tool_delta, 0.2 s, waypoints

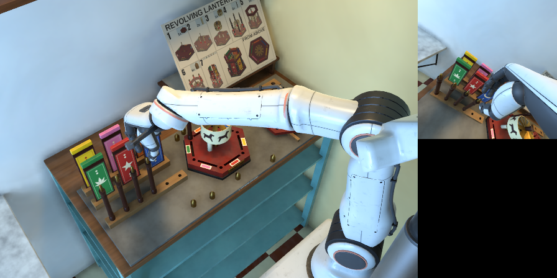R -192 892 741, 0 100 1, -63 -1 78, 28, tips 21 42 177, 34 91 178, 9 91 178, -14 57 94, -30 55 84. Base. Camera 1129, -2 75 66, 100 2 0

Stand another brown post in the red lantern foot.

R507497501501501500501t500500500i500500500m500500500r500500499l501499499 B500500500
